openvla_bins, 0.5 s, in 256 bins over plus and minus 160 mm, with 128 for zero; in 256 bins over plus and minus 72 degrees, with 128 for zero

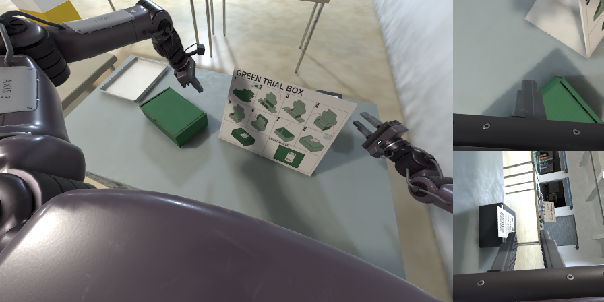R 489 -114 608, -28 -75 60, 5 -63 -77, 30. L -111 -259 698, 37 38 85, 3 91 -41, 0. Base. Camera 1442, 0 -50 -87

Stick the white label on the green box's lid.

127 128 127 128 128 128 70 127 128 128 128 128 128 0 136 108 132
